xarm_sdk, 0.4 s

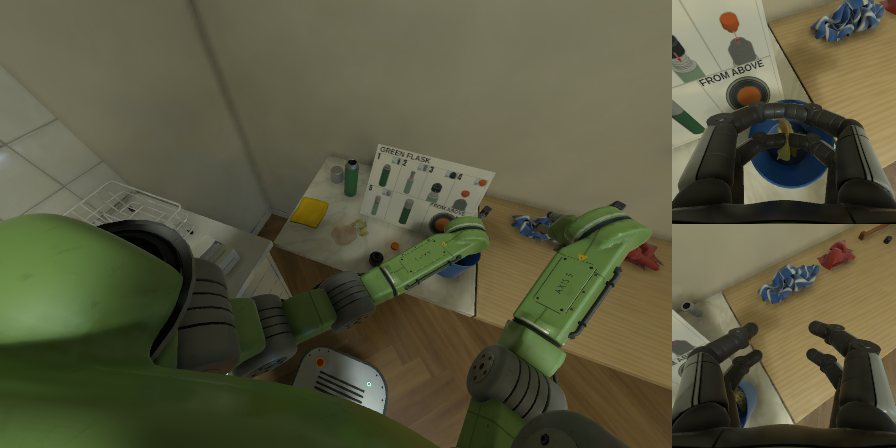R 607 -430 293, 60 -37 -71, -53 -85 0, 56, tips 18 -36 147, 18 36 146, -18 35 146, -18 -35 146. L 614 -234 186, 63 -31 -71, -44 -90 -1, 0, tips 18 5 131, 18 -4 132, -18 -4 130, -18 10 130. Base. Camera 101 23 797, 54 20 -82, 35 -94 0
right.set_servo_cartesian([607.0, -430.3, 292.7, -179.9, -44.9, -32.2])
right.set_gripper_position(375)
right.move_thumb(18.4, -36.1, 146.9)
right.move_index(18.4, 35.5, 146.5)
right.move_middle(-18.4, 35.5, 146.5)
right.move_ring(-18.4, -35.5, 146.5)
left.set_servo_cartesian([614.2, -234.2, 186.2, -179.2, -44.7, -26.9])
left.set_gripper_position(0)
left.move_thumb(18.4, 4.9, 131.1)
left.move_index(18.4, -4.1, 131.9)
left.move_middle(-18.4, -3.9, 129.7)
left.move_ring(-18.4, 10.0, 129.7)
base.move(0.0, 0.0, 0.0)

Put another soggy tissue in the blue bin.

right.set_servo_cartesian([607.1, -429.5, 292.9, -179.9, -44.9, -32.1])
right.set_gripper_position(377)
right.move_thumb(18.4, -35.8, 146.1)
right.move_index(18.4, 35.7, 146.6)
right.move_middle(-18.4, 35.7, 146.6)
right.move_ring(-18.4, -35.7, 146.6)
left.set_servo_cartesian([612.7, -247.7, 161.6, -179.6, -44.9, -26.9])
left.move_thumb(18.4, -14.4, 114.4)
left.move_index(18.4, 25.9, 104.9)
left.move_middle(-18.4, 22.6, 106.5)
left.move_ring(-18.4, -17.7, 108.5)
